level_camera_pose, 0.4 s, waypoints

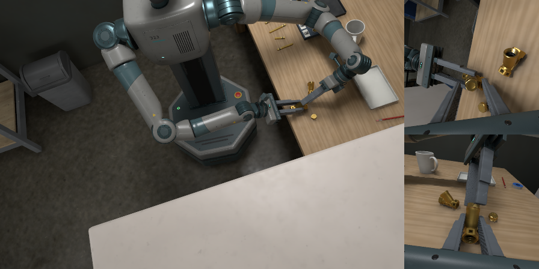R 136 1416 694, 89 41 21, 23 0 -97, 29. L 171 1385 702, -69 71 -16, 55 65 51, 48. Camera 1446, -19 91 38, 98 20 0
R534854423589541521523500403029 L543846426431571484555565551048

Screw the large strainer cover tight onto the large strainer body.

R534854424589541521523501403060 L545844426431571484555565552048
